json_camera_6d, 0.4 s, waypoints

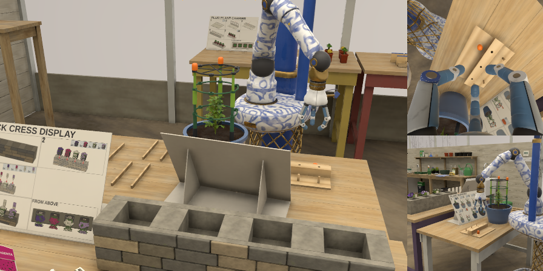R 424 -40 1581, 0 92 40, -21 39 -90, 46, tips 0 -31 146, 27 15 146, -27 15 147. Base. Camera 769, 0 -92 -39
{"arm": {"position": [0.424, -0.040, 1.581], "rotation": [0.977, 0.087, -0.193, -0.212, 0.388, -0.897], "gripper": 0.046, "thumb": [0.000, -0.031, 0.146], "index": [0.027, 0.015, 0.146], "middle": [-0.027, 0.015, 0.147]}, "base": [0.000, 0.000, 0.000]}

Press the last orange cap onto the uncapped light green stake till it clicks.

{"arm": {"position": [0.444, 0.051, 1.610], "rotation": [0.976, 0.084, -0.199, -0.216, 0.380, -0.899], "gripper": 0.045, "thumb": [0.000, -0.030, 0.146], "index": [0.027, 0.015, 0.147], "middle": [-0.026, 0.015, 0.146]}, "base": [0.000, 0.000, 0.000]}
